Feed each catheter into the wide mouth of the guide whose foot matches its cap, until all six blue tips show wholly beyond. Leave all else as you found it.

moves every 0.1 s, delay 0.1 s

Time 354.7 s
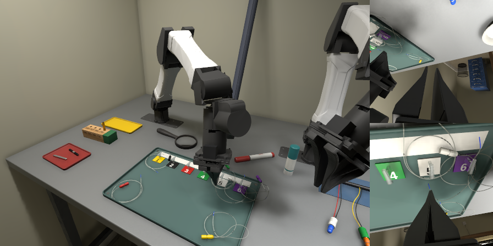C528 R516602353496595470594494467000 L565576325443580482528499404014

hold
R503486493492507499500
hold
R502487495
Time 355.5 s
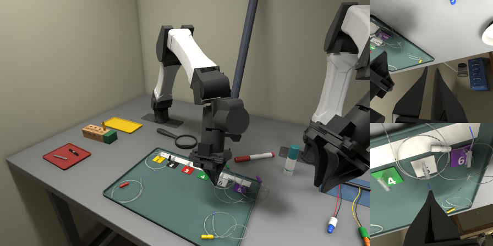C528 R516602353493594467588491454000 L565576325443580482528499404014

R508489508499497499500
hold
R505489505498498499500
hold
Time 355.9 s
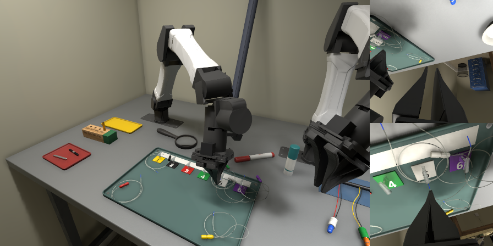C528 R518602354493594468589491456000 L565576325443580482528499404014

hold
hold
R502488503
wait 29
R502488504
R502488506
R503488507
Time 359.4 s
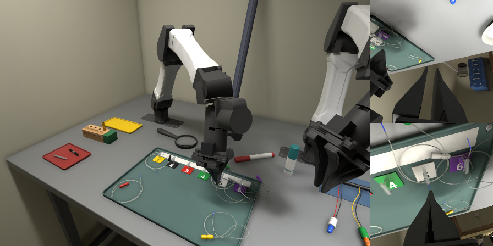C528 R518602354493594468589492456000 L565576325443580482528498404014

R504488507498498499500
R506488508
R507488508498497499500
R508488510
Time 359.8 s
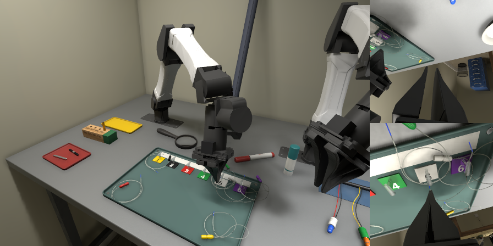C528 R518602356493595468590492456000 L565576324443580482528498404014

R508488510498497499500
hold
R504488506498498499522
R502489504498499499500
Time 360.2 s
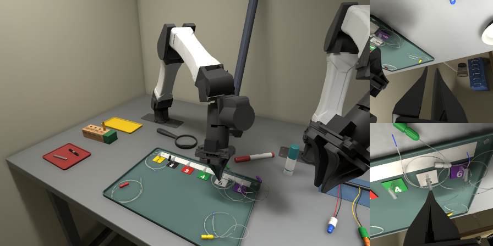C528 R519602358494595469591492458000 L565576324443580482528498404014

hold
hold
hold
hold
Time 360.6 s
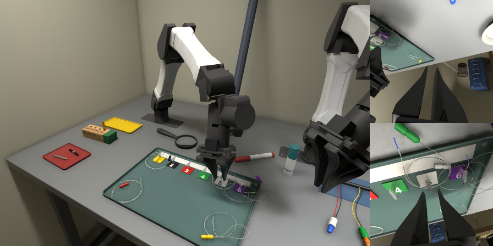C528 R520602358494595468591492459022 L565576324442580482528498404014

R502499492495492503500
R502507481493485507500
R502510473490477510500
R501512468488472513500
R502512467488472514500
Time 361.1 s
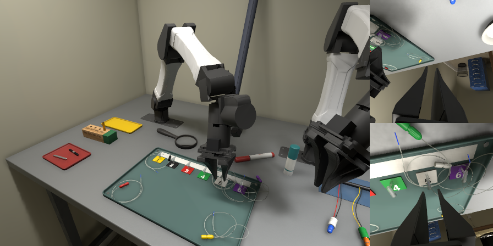C528 R520602357494594466594494466022 L565576324442580482528498404014

R502510469489474513497
R502505474491480510500
R502503479493486507497
R502501483494492505500
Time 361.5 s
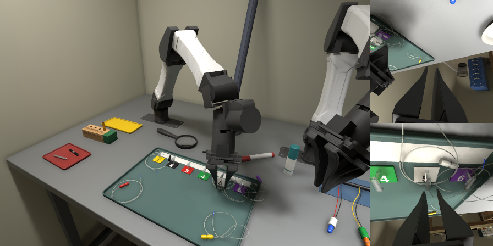C528 R520605352493591458599501488019 L565576324442580482528498404014

R503501486495495503497
hold
R503502490496498502497
hold
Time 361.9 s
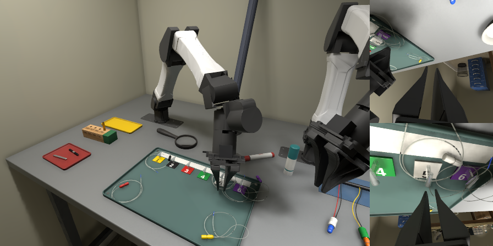C528 R519604350494589456600504493013 L565576324442580482528498404014

R503503491497499502497
hold
R503503492497499502497
hold
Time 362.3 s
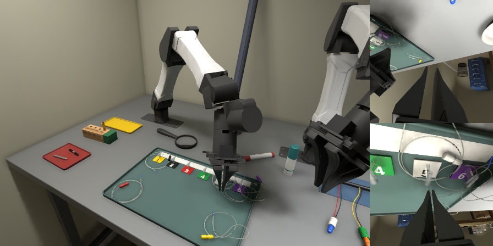C528 R519604349494589455600504493005 L565576324442580482528498404014

hold
hold
R502490500498505500500
R501480508498511499500
R501476515499517499500
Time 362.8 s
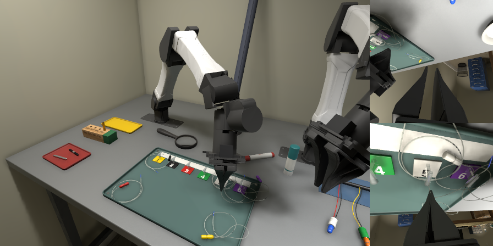C528 R519604349493589455600504493000 L565576324442580482528498404014

R501475522500521499500
R501474521500521499500
R500474517499519500500
R499476511498515500500
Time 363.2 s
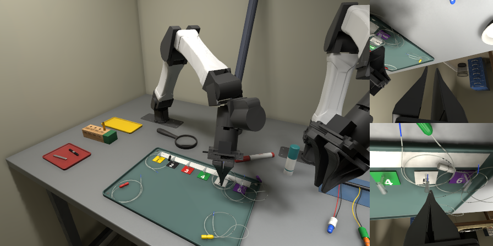C528 R520603355487590459598504479000 L565576324442580482528498404014

R499478506497510500519
R499479502
hold
hold
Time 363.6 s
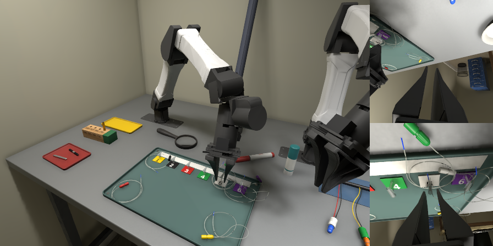C528 R520603358483591462595505470019 L565576324442580482528498404014

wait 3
R500480498496502500500
R500475498
R500466499
R500460509499507496500
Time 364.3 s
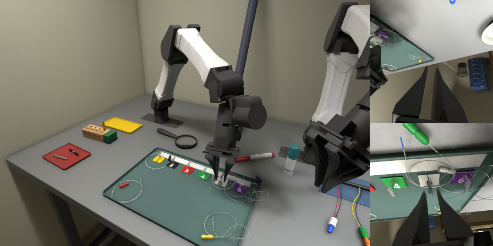C528 R520602358483591462595505470019 L565576324442580482528498404014

R500460527504517491500
R502468542507526485497
R508482549507533480500
R511505546508532482500
